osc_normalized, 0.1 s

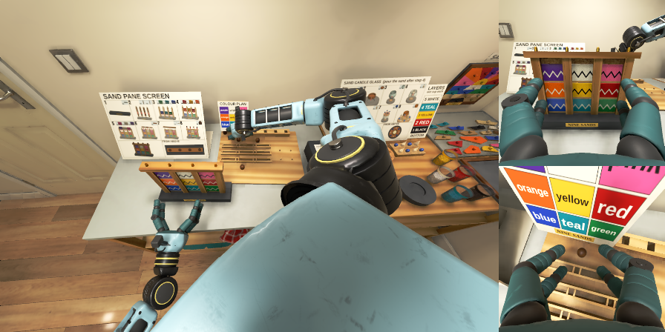R 526 -461 86, 49 -33 -81, -56 -83 0, 46, tips 18 -31 131, 19 31 131, -19 31 130, -19 -31 131. L 398 -55 149, 65 -75 8, -75 -66 0, 110, tips 19 63 131, 19 -63 131, -19 -63 131, -19 63 131. Base. Head -49 55. Camera 100 -55 659, 38 -43 -82, -75 -66 0

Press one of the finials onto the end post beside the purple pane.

[0.000, 0.000, 0.000, 0.000, 0.000, 0.000, 0.17, 0.000, 0.000, 0.000, 0.000, 0.000, 0.000, 0.000, 0.000, 0.000, 0.000, 0.000, 0.000, 0.000, 0.000, 0.000, 0.000, 0.000, 0.000, -0.96, 0.000, 0.000, 0.000, 0.000, 0.000, 0.000, 0.000, 0.000, 0.000, 0.000, 0.000, 0.000, 0.000, 0.000, 0.000, 0.000, 0.000]
